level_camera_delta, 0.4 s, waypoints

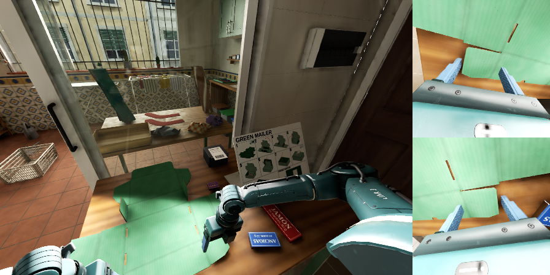R 38 561 262, -17 98 -6, 90 19 38, 86. L -273 557 131, 19 98 7, 88 -20 44, 85. Base. Camera 583, 0 50 87, 100 0 0

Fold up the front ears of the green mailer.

R480477492499500502499 L518475508500500499500 B500500500
